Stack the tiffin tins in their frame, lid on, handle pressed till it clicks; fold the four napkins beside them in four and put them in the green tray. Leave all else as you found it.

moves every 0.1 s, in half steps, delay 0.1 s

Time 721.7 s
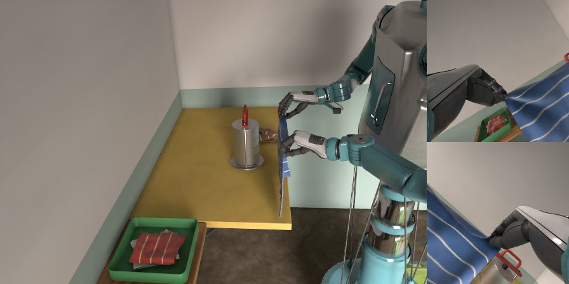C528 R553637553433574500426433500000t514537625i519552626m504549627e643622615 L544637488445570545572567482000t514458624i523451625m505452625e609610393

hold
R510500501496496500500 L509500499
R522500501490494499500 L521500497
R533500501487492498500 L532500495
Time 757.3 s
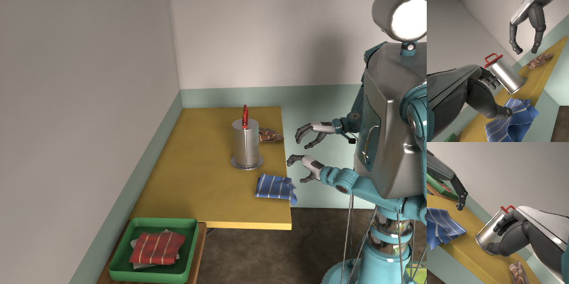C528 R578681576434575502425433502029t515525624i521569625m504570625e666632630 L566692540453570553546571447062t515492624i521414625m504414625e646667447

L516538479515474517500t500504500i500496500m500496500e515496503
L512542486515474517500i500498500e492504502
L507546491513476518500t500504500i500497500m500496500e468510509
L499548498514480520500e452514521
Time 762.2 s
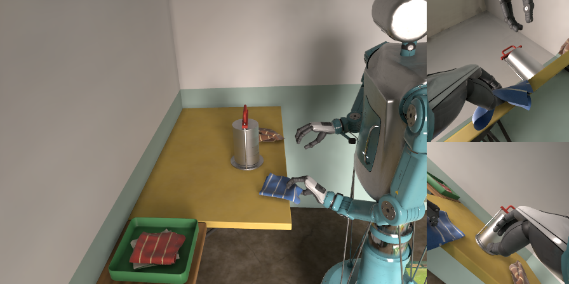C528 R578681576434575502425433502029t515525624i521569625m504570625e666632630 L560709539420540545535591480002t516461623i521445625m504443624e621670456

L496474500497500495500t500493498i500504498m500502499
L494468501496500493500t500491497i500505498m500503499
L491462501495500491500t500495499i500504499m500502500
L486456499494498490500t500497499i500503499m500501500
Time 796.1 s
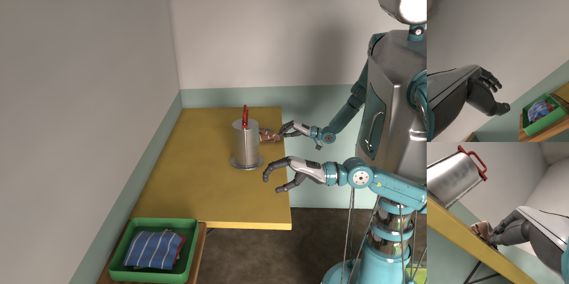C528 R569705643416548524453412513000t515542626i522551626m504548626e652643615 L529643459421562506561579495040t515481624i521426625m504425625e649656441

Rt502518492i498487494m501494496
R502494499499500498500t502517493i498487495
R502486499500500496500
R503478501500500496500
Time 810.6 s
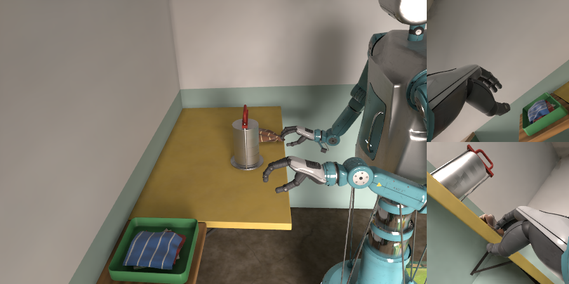C528 R574714642419556520446417513035t515523624i521573626m504574625e652645612 L529643459421562506561579495040t515481624i521426625m504425625e649656441

Rt500500501i500497499m500497500
R504500500t500503500i500496499m500499500
R503500501t500507499i499493499m500497500
R503500501t500499500i500498500m500498500
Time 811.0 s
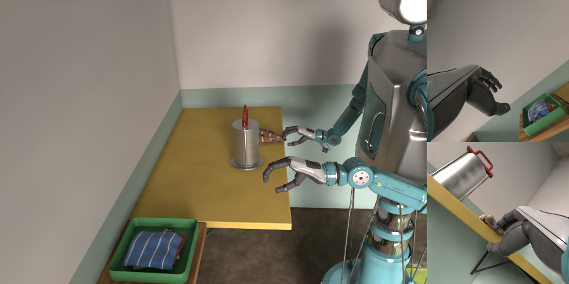C528 R575713641419556520446417513032t515525624i521572625m504572625e653645613 L529643459421562506561579495040t515481624i521426625m504425625e649656441

hold
Ri500499500m500498500
Rt500500501i500498500
R496496500t500504500i500495500m500494500
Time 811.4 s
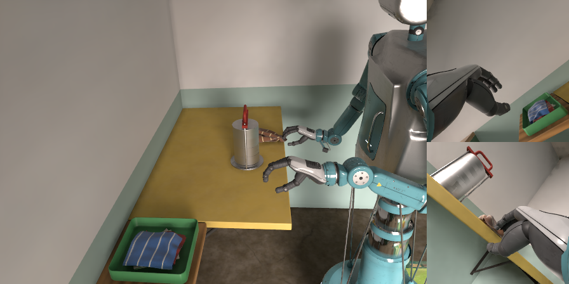C528 R576713641419556520446417513032t515524624i521571625m504571625e653645613 L529643459421562506561579495040t515481624i521426625m504425625e649656441

R494490501t500505500
R492488502t500506500i500494500m500495500
R494488501t500505500i500495500m500494500e501488513
R494488501t500504500i500495500m500495500
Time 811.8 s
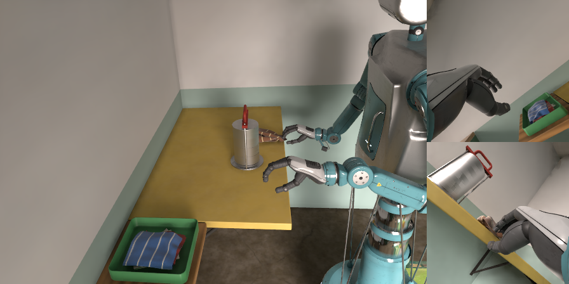C528 R575711641420556520445417513021t515530625i521566626m504565625e655643614 L529643459421562506561579495040t515481624i521426625m504425625e649656441

R495490503t500505500i500494500m500494500
R497492502t500505500i500494500m500494500
R497492502t500505500i500494500m500494500
R497494499t500505500i500494500m500494500
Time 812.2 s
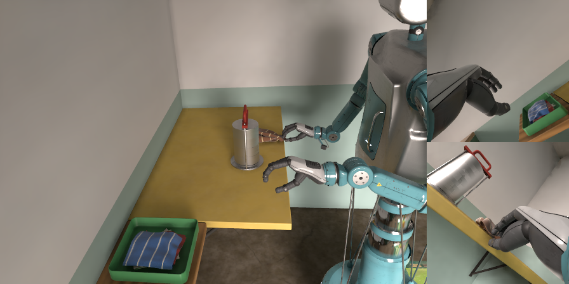C528 R574709642420556520446417513008t516535625i521559626m504558626e655641616 L529643459421562506561579495040t515481624i521426625m504425625e649656441

Rt500505500i500494500m500494500
R500498500t500505500i500494500m500494500
R500496500t500506500i500493499m500494500
Rt500508499i500493498m500494499
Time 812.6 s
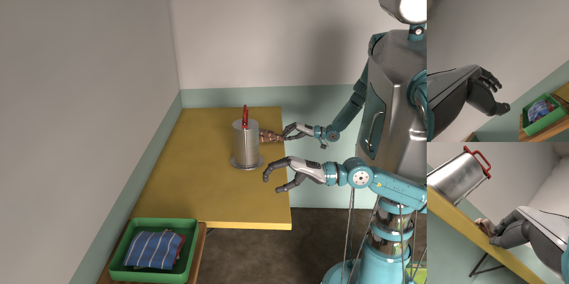C528 R573709642420556520446417513000t515538625i521554627m504552626e656641617 L529643459421562506561579495040t515481624i521426625m504425625e649656441

R500498500t500506498i499495498m500497498
Rt500512496i499491497m501495497
Rm501495497
Rt501513496
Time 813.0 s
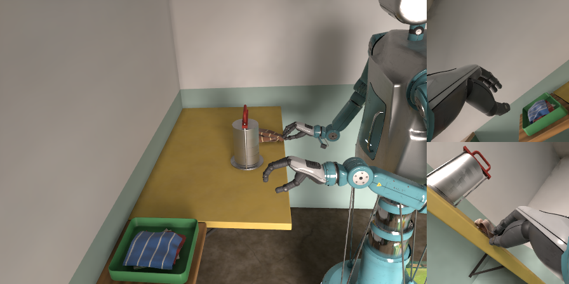C528 R573708642420556520445417513000t515538626i522552626m504551626e656640618 L529643459421562506561579495040t515481624i521426625m504425625e649656441

Rt501514496i498491497m500494498
Rt501515495i498490496m500494497
R498494501t501516495
R498488501t501518494i499489496m501494497
R498482501499500498500t501517494
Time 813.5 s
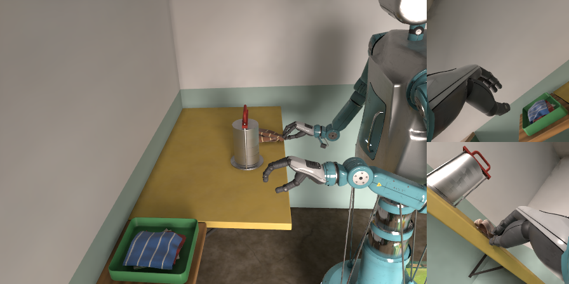C528 R573707642420556520445417513000t515538626i521552626m504550626e656640618 L529643459421562506561579495040t515481624i521426625m504425625e649656441

R498478501t501518494
R499476498499500498500t501519493i498488495m500493496
R497474499499500498500t501521493i498488495
R498474501501500497500t502522492i498487495m500492496
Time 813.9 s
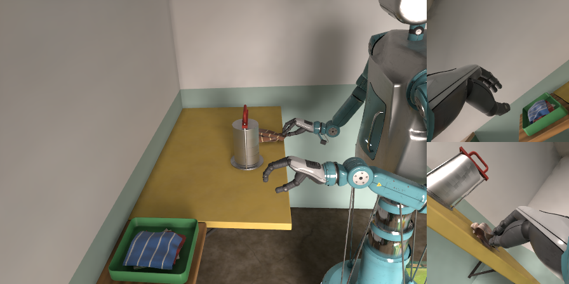C528 R573703642420557519444418514000t515538626i522551626m504551626e660636621 L529643459421562506561579495040t515481624i521426625m504425625e649656441

R498476501501500497500
R497480499
R499484498t502522492m502492496
R500490500i497487495
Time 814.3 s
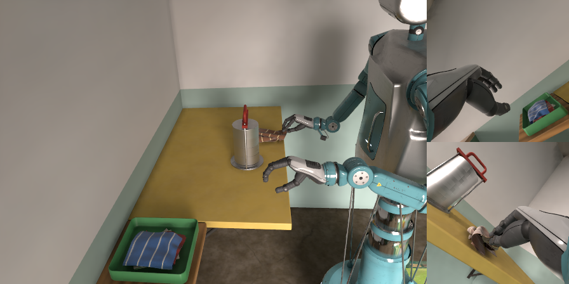C528 R572698642421559520443419514000t515538626i523550626m503550626e662631624 L529643459421562506561579495040t515481624i521426625m504425625e649656441

hold
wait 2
R500498500 L500498500
R500486500e510492494 L500486500e501488502
R500468500e520484483 L500468500e499472503
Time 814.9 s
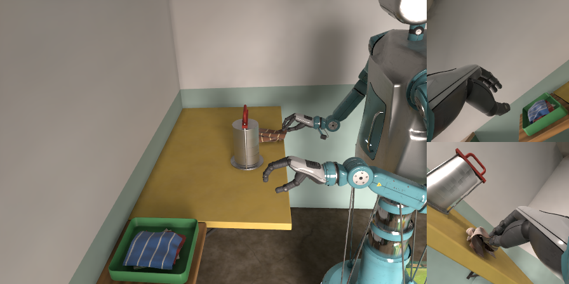C528 R572697642421558520443419514000t515538626i523550626m504551627e663630625 L529643459421562506561579495040t515481624i521426625m504425625e649656441

R500454500e524474479 L502454499e499462503
R500448500e525468483 L502448499e497460502
R500452500e520468483 L500450500e497460502
R500454500e516470484 L498454501e499460503
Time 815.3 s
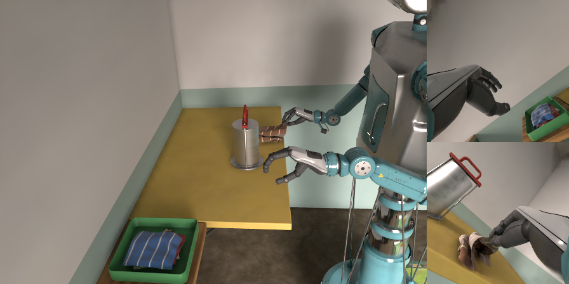C528 R572688642421558520443419514000t515538626i523550626m504551627e668625622 L530634459421562506561579495040t515481624i521426625m504425625e648649442

R500458500e513472483 L500458500e499460503
R502460499e512474481 L500462500e501460502
R502468499e507478480 L500468500e504460502
R500482500e500488477 L498480501e505466504
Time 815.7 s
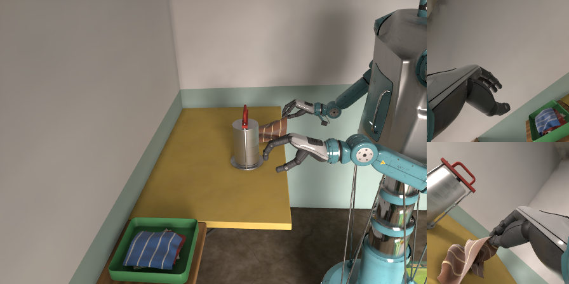C528 R572678642421558520443419514000t515538626i523550626m504551627e671619618 L530624459422562506561579495040t515481624i521426625m504425625e648640442

Re499500482
hold
L500500500
hold
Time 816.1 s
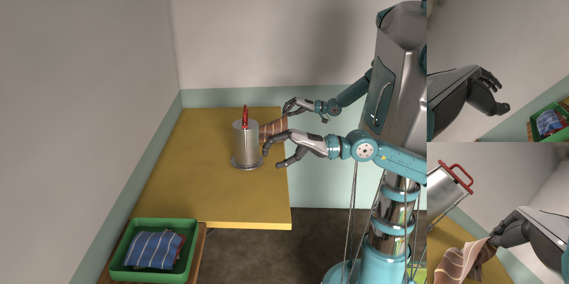C528 R572676642421559519443419514000t515538626i523550626m504551627e671618614 L529622459422562506561579495040t515481624i521426625m504425625e649636443

hold
R501480502497500495500
R499460503497500490500
R499442503497500488500
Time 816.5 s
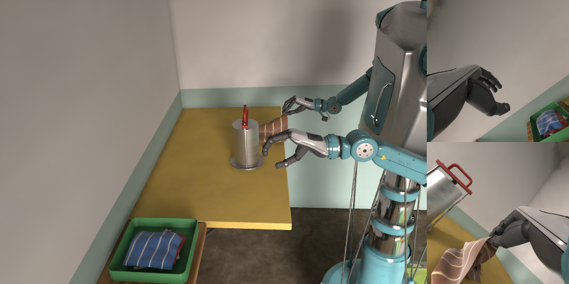C528 R572673642423561519441421515000t515538626i523550626m504551627e672617615 L529622459421562506561579495040t515481624i521426625m504425625e649636443

R499430503496500486500
R500424500496500486500
R500424500497500488500
R502424499497500490500
